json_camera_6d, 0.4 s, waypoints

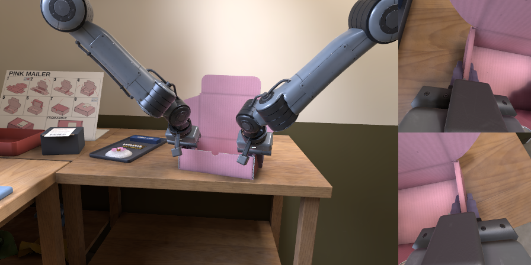R 177 90 931, 19 64 75, 95 9 -31, 14. L -32 70 996, 17 63 76, 95 11 -30, 13. Base. Camera 1130, 2 -97 -24
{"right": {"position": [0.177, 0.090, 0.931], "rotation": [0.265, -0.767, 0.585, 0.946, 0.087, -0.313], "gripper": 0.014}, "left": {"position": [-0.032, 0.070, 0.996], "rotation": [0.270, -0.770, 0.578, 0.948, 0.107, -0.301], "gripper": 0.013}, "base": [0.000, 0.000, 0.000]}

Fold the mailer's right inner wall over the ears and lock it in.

{"right": {"position": [0.177, 0.088, 0.933], "rotation": [0.252, -0.792, 0.556, 0.946, 0.080, -0.315], "gripper": 0.004}, "left": {"position": [-0.033, 0.076, 1.001], "rotation": [0.269, -0.791, 0.550, 0.948, 0.115, -0.298], "gripper": 0.004}, "base": [0.000, 0.000, 0.000]}
